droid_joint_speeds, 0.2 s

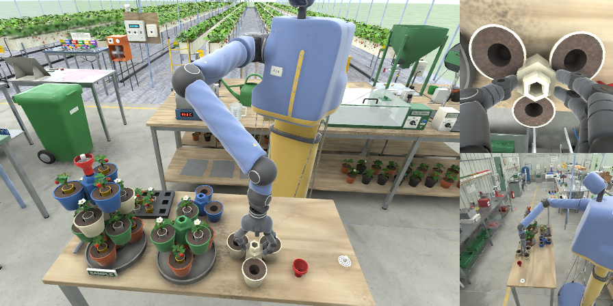R joints 88 -2 -116 79 -64 3 51, 744 190 96, 0 1 -100, -51 86 0, 56, tips 0 -40 176, 15 39 178, -15 39 178. Torso joints 931. Base. Camera 1279 432 895, -70 -47 -54, -56 83 1

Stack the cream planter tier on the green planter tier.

[0.17, 0.05, 0.10, 0.15, -0.11, 0.08, 0.08, 0.73, 0.000, 0.006, -0.002, 0.000, 0.000, 0.000, 0.000, 0.000, 0.000, 0.016, 0.000, 0.000, 0.00]
